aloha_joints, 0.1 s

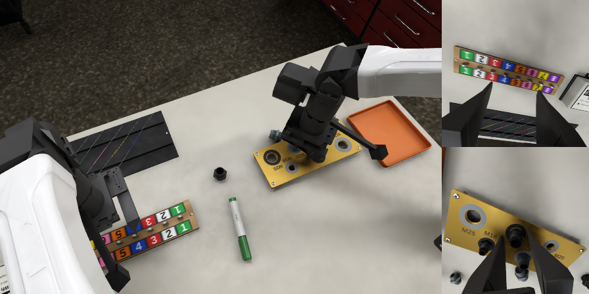R joints 30 31 83 65 90 1, 373 -120 39, 0 0 -100, -48 88 0, 40. L joints -6 29 69 81 93 -9, 415 351 115, 1 5 -100, 5 100 5, 75. Camera 241 217 612, 42 -23 -88, -52 -85 -3
[-0.099, 0.507, 1.211, 1.412, 1.622, -0.153, 1.00, 0.519, 0.545, 1.455, 1.141, 1.570, 0.015, 0.54]

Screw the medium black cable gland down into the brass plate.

[-0.099, 0.507, 1.211, 1.412, 1.622, -0.153, 1.00, 0.565, 0.540, 1.474, 1.125, 1.574, -0.361, 0.54]
